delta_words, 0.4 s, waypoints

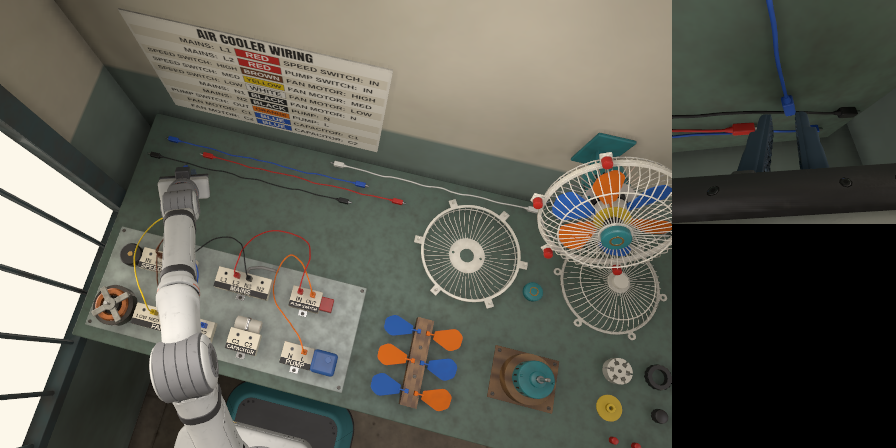R -371 1215 466, -19 76 62, -98 -14 -13, 20. Base. Camera 1255, 0 96 27, 100 0 0

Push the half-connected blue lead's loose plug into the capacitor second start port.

R left 2 away 2 tipaway 4 ccw 12 tipright 14
